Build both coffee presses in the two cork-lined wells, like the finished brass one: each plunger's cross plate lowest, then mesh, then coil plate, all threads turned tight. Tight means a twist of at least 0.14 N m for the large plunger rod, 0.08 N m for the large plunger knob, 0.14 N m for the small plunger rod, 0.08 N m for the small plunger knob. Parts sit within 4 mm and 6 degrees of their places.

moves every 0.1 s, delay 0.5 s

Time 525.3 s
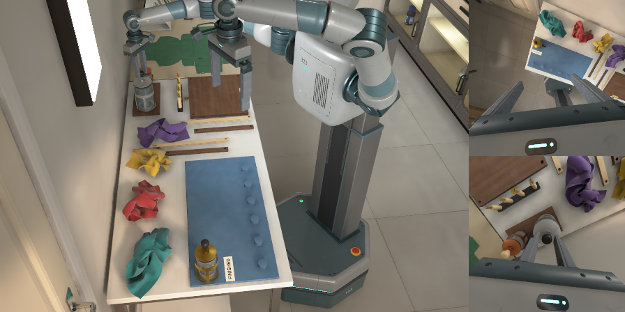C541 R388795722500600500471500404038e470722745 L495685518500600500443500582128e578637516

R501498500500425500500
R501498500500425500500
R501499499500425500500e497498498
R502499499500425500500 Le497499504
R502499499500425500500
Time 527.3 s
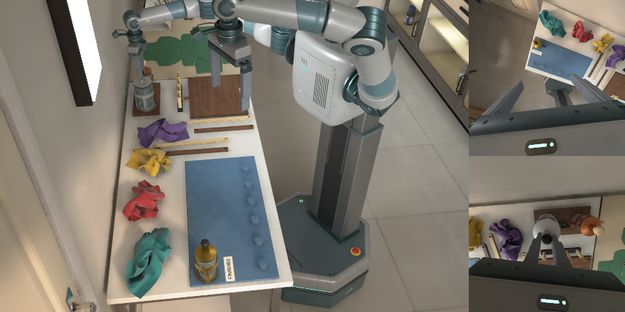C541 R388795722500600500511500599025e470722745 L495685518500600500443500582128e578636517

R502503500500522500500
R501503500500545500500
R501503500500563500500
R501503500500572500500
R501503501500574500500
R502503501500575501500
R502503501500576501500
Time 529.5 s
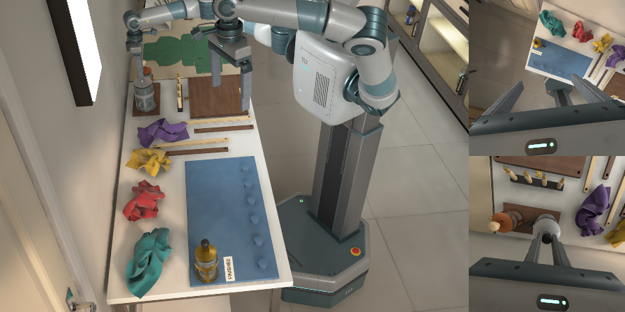C541 R387795722500600500492500400025e470723745 L495685518500600500443500582128e578636517

R502503500500576499500
R502503500500576499500
R502503500500576499500
R502503500500572499500
R502503500500553499500
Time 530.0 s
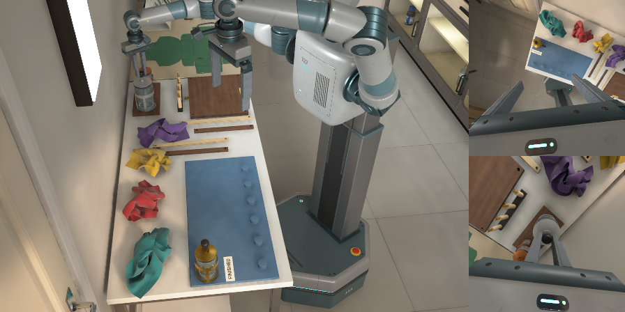C541 R387795722500600500416499446025e470722745 L495685518500600500443500582128e578636517

hold
R502503500500513500500
hold
hold
hold
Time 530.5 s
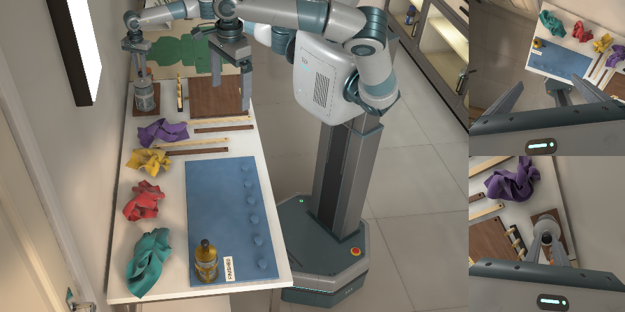C541 R387795722500600500410500543025e470723745 L495685518500600500443500582128e578636516

hold
R502501500500500499512
R502499500500496499500
R502498500500477499500
R502496500500456500500
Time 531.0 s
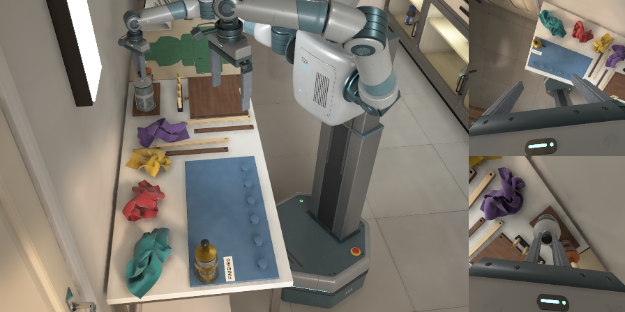C541 R388795722500600500424500566025e470723745 L495685518500600500443500582128e578636516

R502496500500438500500
R502496500500429501500
R502497500500426500500
R501498500500425500500e498497498 Le496502501
R501498500500425500500
R501497499500425500500
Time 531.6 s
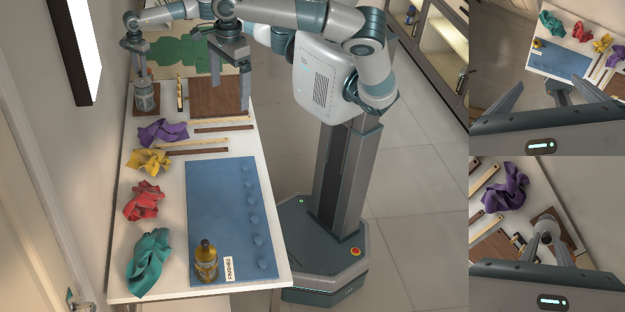C541 R387796722501600500410500543037e470723745 L494685518500600500443500582128e578636516

R502497499500425500500
R502497500500425500500
R502497500500425500500
R501497500499425500500
R501498500499425500500
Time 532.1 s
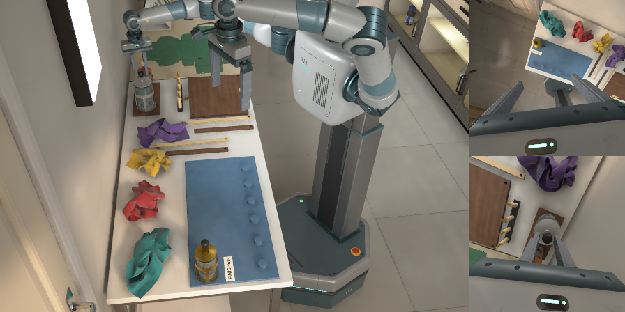C541 R388795722500600500415500447037e470722745 L495685518500600500443500582128e578636516

R501498500500425500500
R502498499500425500500
R502497499500425500500
R502497499500425500500
R501497500500425500500e498497498 Le496502501
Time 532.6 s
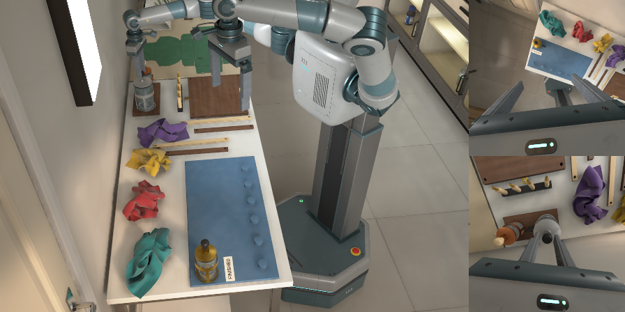C541 R388794722500600500491500400037e470722745 L495685518500600500443500582128e578636516

R502498500500425500500
R501497500500425500500
R501497500500425500500
R502497500500425500500
R502498500500425500500
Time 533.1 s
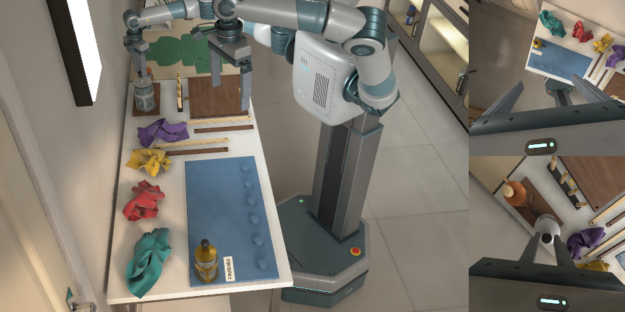C541 R388794722500600500580500440037e470723745 L495685518500600500443500582128e578636516

R502497500500425500500
R501497500500425500500
R501497500500429500500
R502498500500448500500
R502498499500470500500
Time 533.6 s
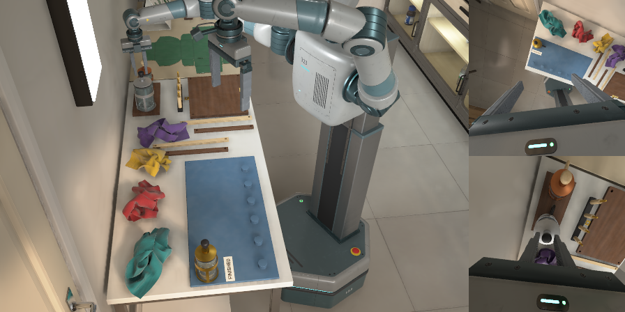C541 R388794722500600500593500537037e470722745 L495685518500600500443500582128e578636517

hold
R502499500500496500463
R501499500
hold
hold
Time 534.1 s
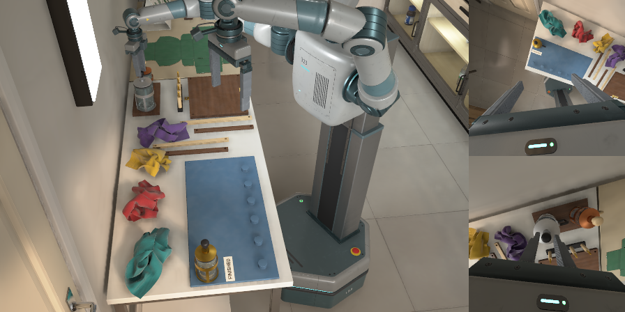C541 R388793722500600500518500598037e470722745 L495685518500600500443500582128e578636517

hold
R501501499
R502503499500504500500
R502503499500522500500
R502504500500543500500
R501504500500560500500
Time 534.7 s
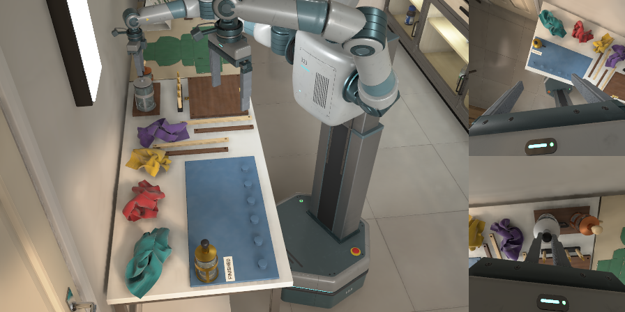C541 R388793722500600500511500599024e470722745 L495685518500600500443500582128e578636517

R501504500499568500500e498499499
R501505501500571500500e499499500
R501505501500572500500e499499500
R501505501500573500500e499500499
R501506501500573500500
R501506501500573500500
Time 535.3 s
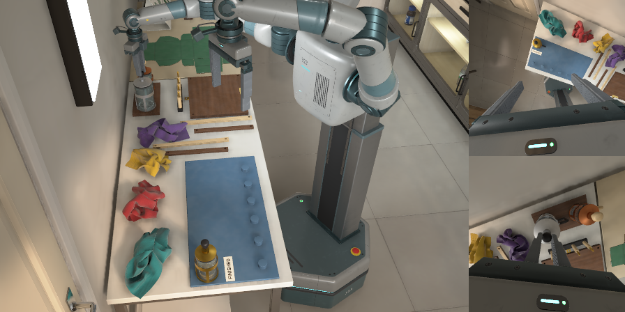C541 R388793722500600500552500585024e469723745 L495685518500600500443500582128e578636517

R502506501500572501500
R502506501500572501500
R502507501500572500500
R502507501500573500500
R502507501501573500500
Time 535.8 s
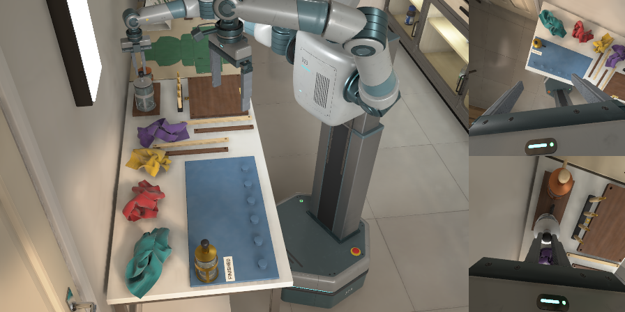C541 R388793722500600500600500505024e469722745 L495685518500600500443500582128e578636517

R502508501501573500500
R502508501501573499500
R502508501500572499500
R502509501500572499500e498499498 Le498502500
R502509501500572499500
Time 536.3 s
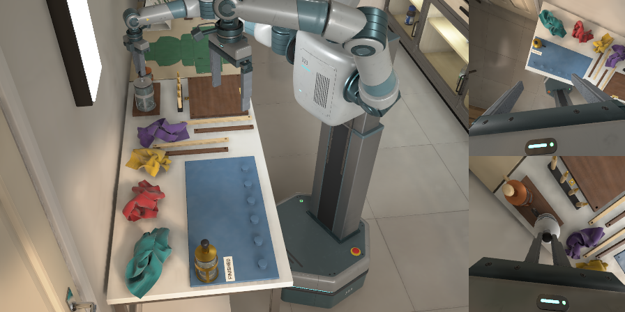C541 R388793721500600499568500426024e470722745 L495685518500600500443500582128e578636517

R502509501500571499500
R502510501500562499500
R502510501500552499500
R502510500500543499500
R502511500500539499500
